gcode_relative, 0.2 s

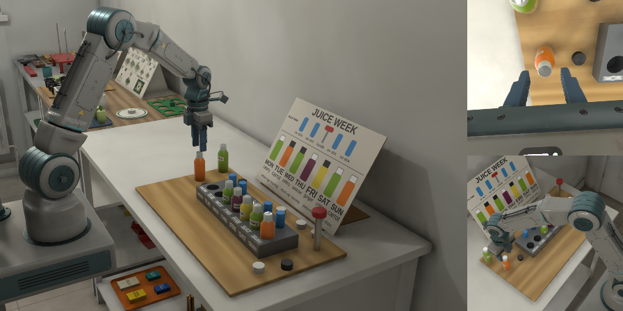R 546 179 975, 1 0 -100, 1 -100 0, 43. Base. Camera -107 -1207 1576, 45 80 -38, 87 -49 1

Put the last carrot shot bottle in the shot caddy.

G91 G1 X-0.3 Y0.2 Z-16.0
